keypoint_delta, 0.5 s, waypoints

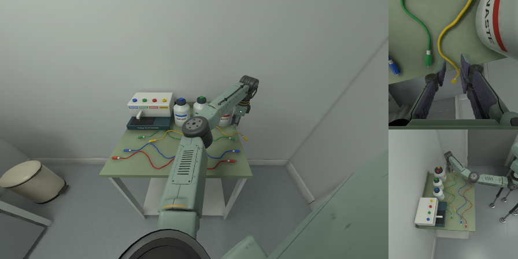R 241 487 598, -5 100 1, 26 0 97, 26. Base. Head -30 41. Camera 557, 0 66 75, 100 0 0

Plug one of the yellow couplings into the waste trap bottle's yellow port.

R555495483451493533474493523 B500500500
